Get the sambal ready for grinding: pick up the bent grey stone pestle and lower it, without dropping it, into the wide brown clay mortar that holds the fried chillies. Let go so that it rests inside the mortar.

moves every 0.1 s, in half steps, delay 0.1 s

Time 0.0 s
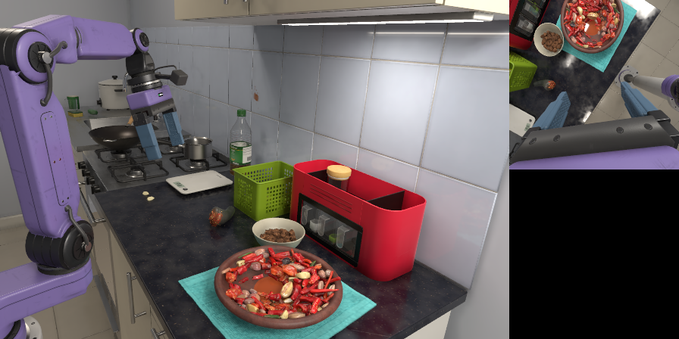C519 R459558440527596496474504404094e427507377

hold
R503504508500498500500
R508512519500494497500
R513524532500486497500
R517534549500480497500
R522538558501474494500
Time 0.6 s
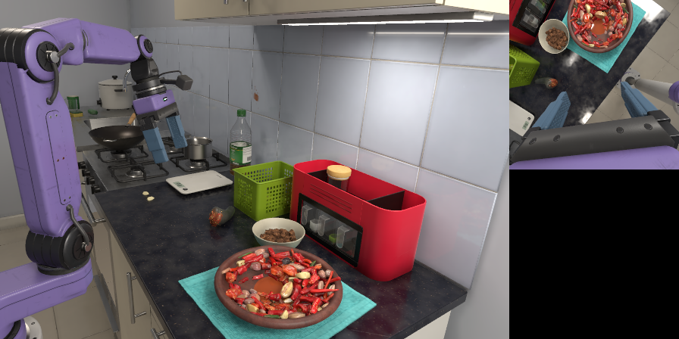C519 R462561446528596498481504402094e428507380

R523542564503468493500
R525544566504466492500
R522542563504464492473
R520540559503464490500
R520538557503464490500
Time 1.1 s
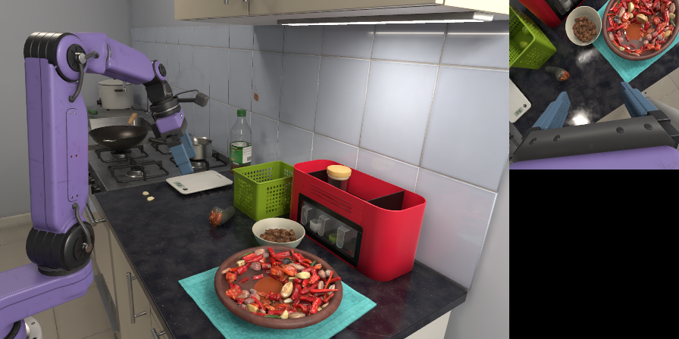C519 R468573463533594510512506401094e432508392

R519538555503464493500
R519538555503466493500
R519538555504466492500
R518538553504464492500
R518540553503464490500
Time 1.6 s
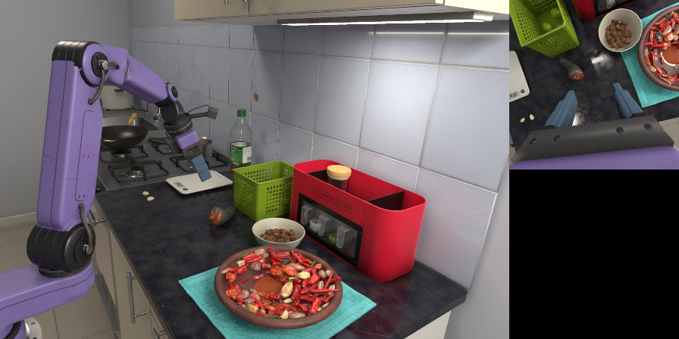C519 R474584478535591523545506411067e436511403

R516540554503466490500
R516544554503466493500
R518548556503464493500
R519552558503464493500
R519558558504466492500
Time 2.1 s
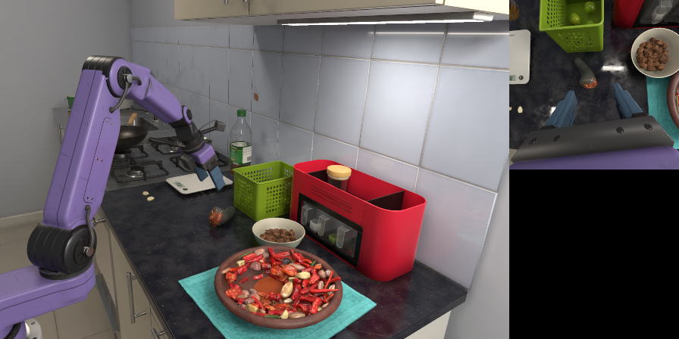C519 R478595492532588535570503428067e441516414

R518560553504470492500
R515560546501474494500
R513554535500484497500
R509540520502494499500
R504524509
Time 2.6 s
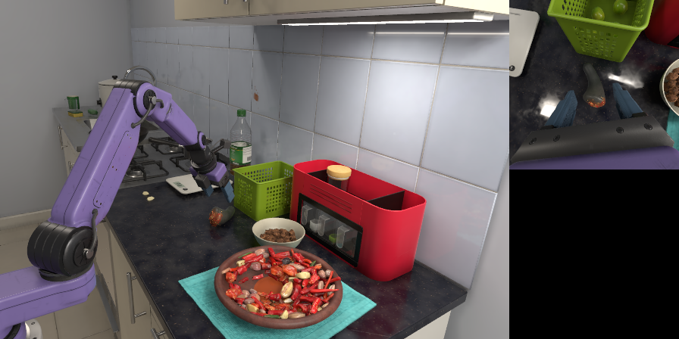C519 R483612506526586544586500449067e448527426

hold
hold
hold
R501502502
R503512505
R506524513
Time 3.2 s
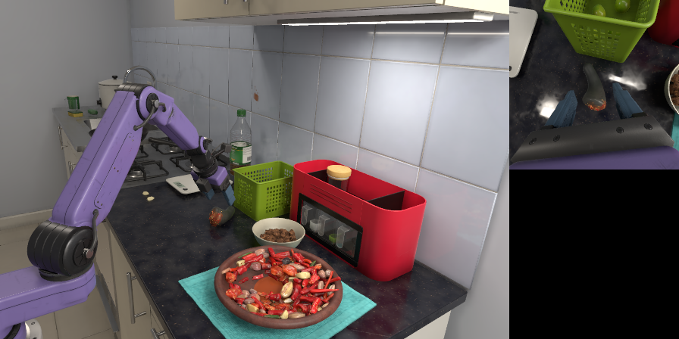C519 R483615507526586544586500449067e449529428

R511538519
R516550526500498500500
R516552526
R515546524
R511536519
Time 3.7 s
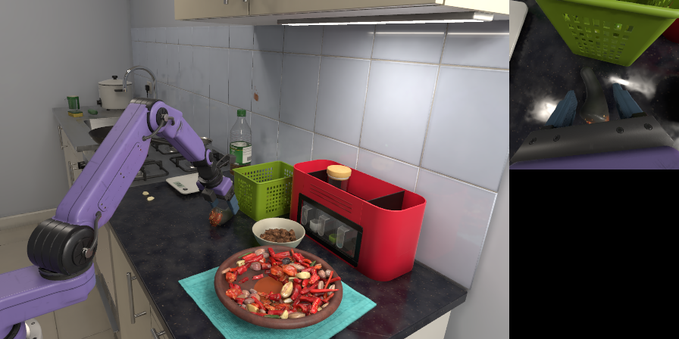C519 R486624512526586544587500450067e452538435

R506526513
R502512506
hold
hold
R500500500500500500460
R500500500500500500460
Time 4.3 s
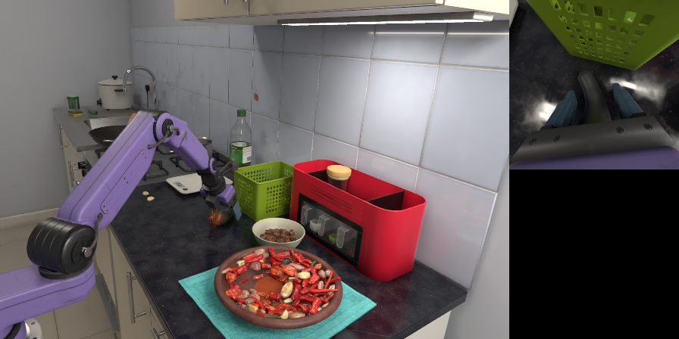C519 R488631515526586545587500450067e453543439

R500500500500500500460
R500500500500500500460
R502502499500500500465
hold
hold
hold
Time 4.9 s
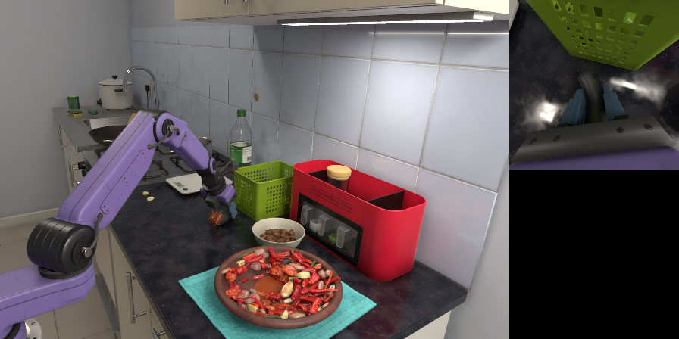C519 R488631516526586545587500450035e453543439

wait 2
R502488499
R500472497
R502446496500506500500
R505428487500512500500
R512418472502518499500
R521418453500524497500
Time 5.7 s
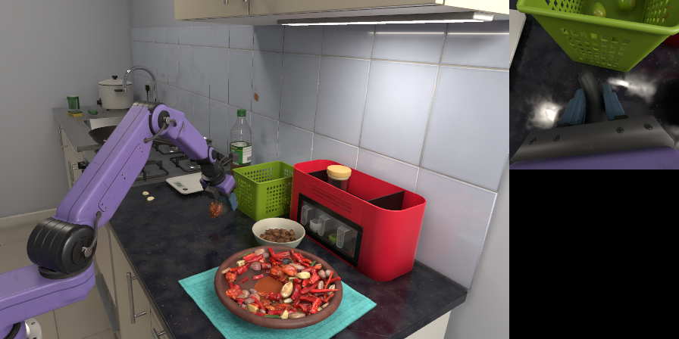C519 R489621514528586543584500446035e452537435

R525426436500528497500
R529436423502530499500
R533450415502532499500
R537460410500534497500
R536468406500534497500
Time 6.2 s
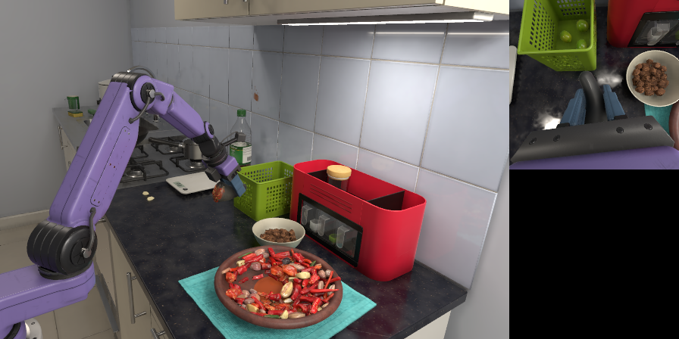C519 R496602495540584536567499426035e449523421

R536474406500534497500
R535482404500534497500e503478449
R537488403500536497500
R536492401502536499500
R536496401502534499500
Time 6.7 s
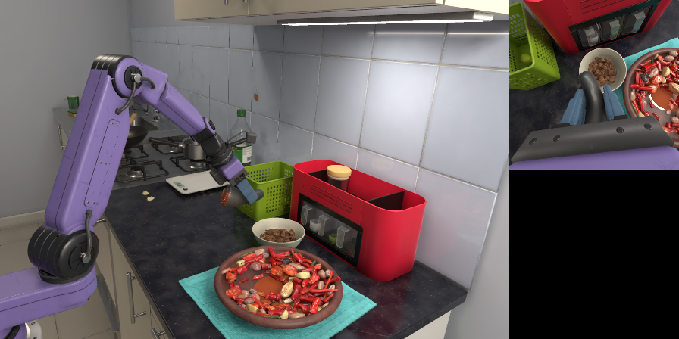C519 R506596469552582521539499408035e448515406

R536502401499532498500
R534510400499532498500
R534518403502530499500
R533524408502526499500
R526530423499520498500
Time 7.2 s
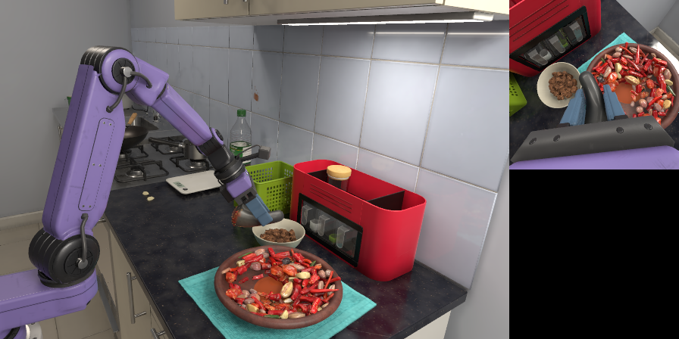C519 R515598444558581506512499401034e450512396

R521536439500516500500
R511534460500510500500
R505526479500506500500
R501514492
hold
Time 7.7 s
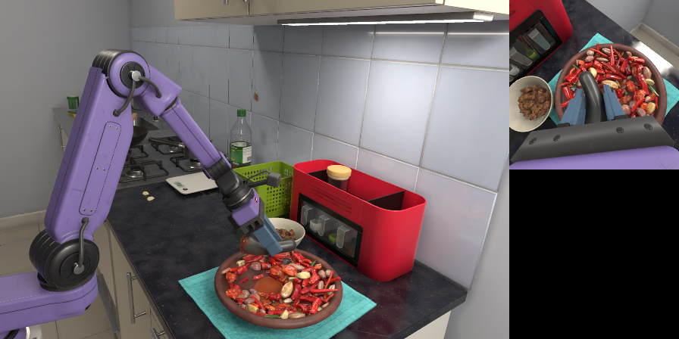C519 R521607427559581497496500400034e455513394

hold
hold
R502512496
R504526492e512506516
R503542490501498502500e520512525
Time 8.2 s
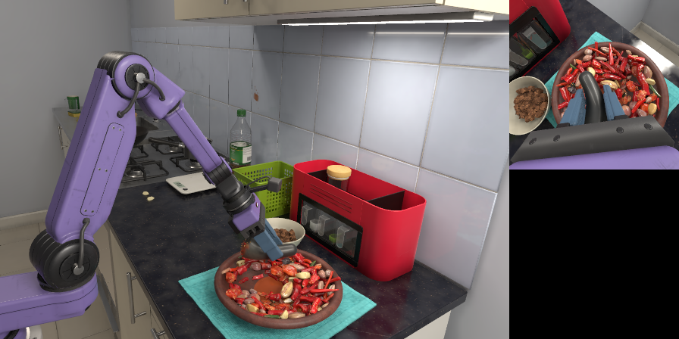C519 R521609426559581497496500400034e456514394

R503552493
R501546494
R500534497
R499524498
R499518498
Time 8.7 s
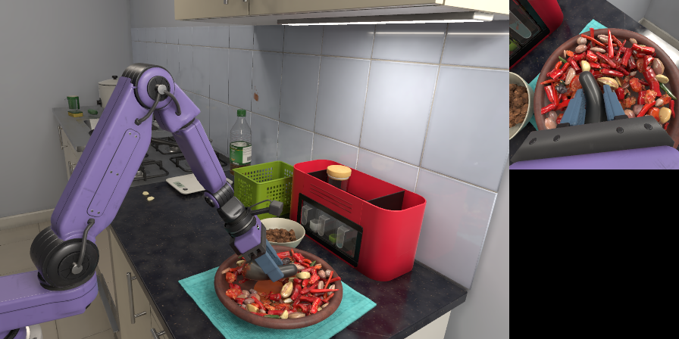C519 R522622425559581498497500400035e462518400

R499512498
hold
hold
hold
R498506501499498498518
